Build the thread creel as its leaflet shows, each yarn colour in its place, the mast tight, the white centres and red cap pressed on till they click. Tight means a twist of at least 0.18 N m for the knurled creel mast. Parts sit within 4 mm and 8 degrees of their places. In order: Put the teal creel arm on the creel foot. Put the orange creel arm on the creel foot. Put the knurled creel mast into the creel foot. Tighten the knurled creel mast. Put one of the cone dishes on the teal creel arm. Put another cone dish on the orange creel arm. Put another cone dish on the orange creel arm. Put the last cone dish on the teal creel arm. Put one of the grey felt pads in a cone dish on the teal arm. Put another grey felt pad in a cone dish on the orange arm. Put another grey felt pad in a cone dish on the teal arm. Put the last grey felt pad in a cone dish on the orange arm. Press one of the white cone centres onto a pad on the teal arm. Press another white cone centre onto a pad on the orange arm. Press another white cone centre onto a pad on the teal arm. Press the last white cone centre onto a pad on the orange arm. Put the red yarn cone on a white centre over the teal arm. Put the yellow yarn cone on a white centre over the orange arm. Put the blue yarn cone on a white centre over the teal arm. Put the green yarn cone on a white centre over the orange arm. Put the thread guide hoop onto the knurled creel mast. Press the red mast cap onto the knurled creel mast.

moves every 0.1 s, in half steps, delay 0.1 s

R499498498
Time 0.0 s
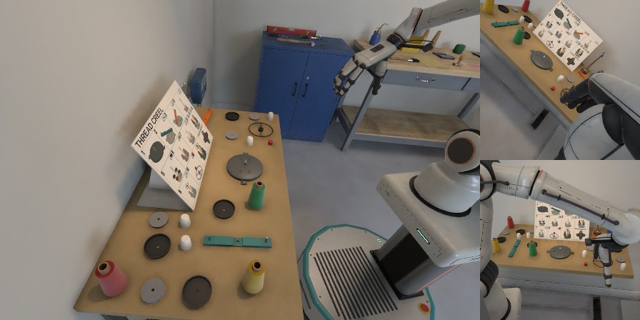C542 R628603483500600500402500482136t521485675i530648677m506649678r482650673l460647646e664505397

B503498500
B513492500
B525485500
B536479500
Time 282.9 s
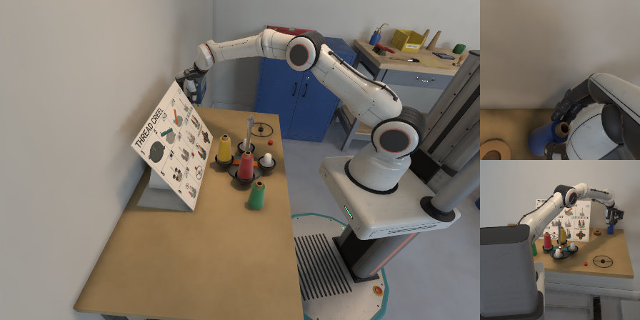C542 R442647516500600500423500564035t522537676i534594678m509593678r486557590l470556581e551556439

R509462491500502500500m499492498r500501496
R520456477500508500500t500514497i499495499r500501496l500501497
R534452460500514500500i499494499m500492497r500501496l500501497
R550446443500520500500t500516496i499493498m500491496r500501496l500501497
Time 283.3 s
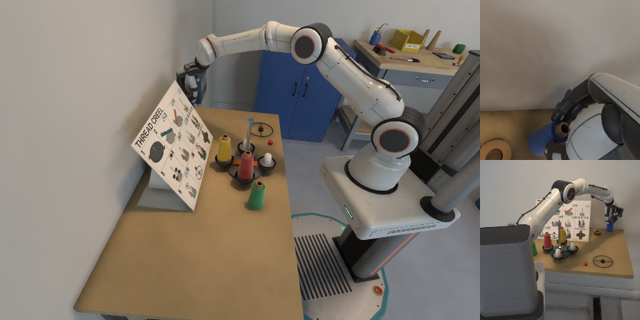C542 R445640513500600500426500567035t522537677i533593678m508592679r486558584l470557577e553550437

R565446427499524498500t501518496m500490496r500501496l500501497
R573450421499524498500
R579458419500520496500r499502498l500501498
R583464419500514496500
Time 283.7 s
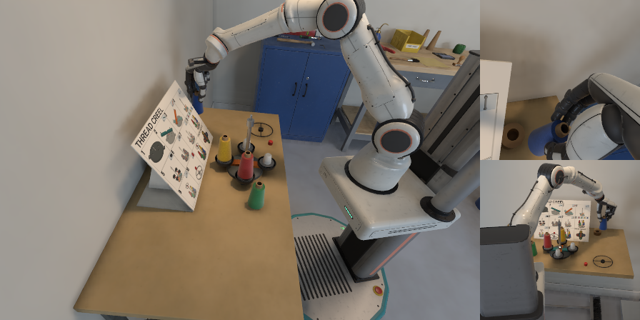C542 R459629498498600501438498578034t522537677i533593678m509592678r486559580l469559573e564528424

R586472415498510496500
R589478416498508496500
R589482418497506495500
R589486421497504495500
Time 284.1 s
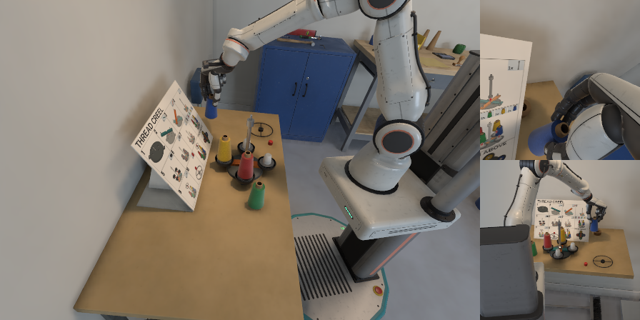C542 R477623480498600501444498583034t522537677i533593678m509592678r485560579l469559572e579513411

R590490420
R592490419t500517495
R590490420
R588490423
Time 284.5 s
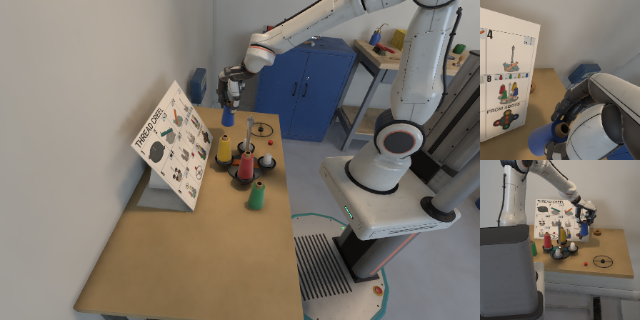C542 R494621465499600501445498584034t522537677i533593678m509592678r485560579l469559572e597504400

R582496430496502497500
R567504442
R548512457
R528520476
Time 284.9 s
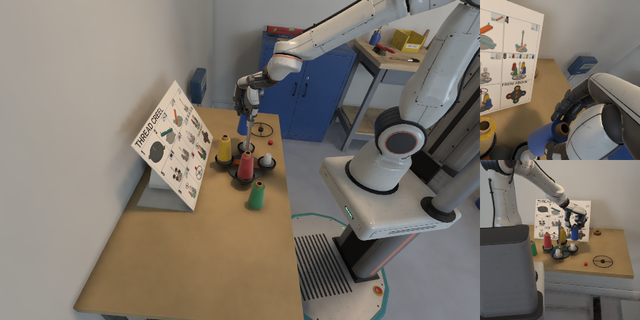C542 R512620449498600501446498584034t522537676i533593678m509592678r485560579l469559572e615501390

R515520489498500496500
R506512495
Rt499517496
hold
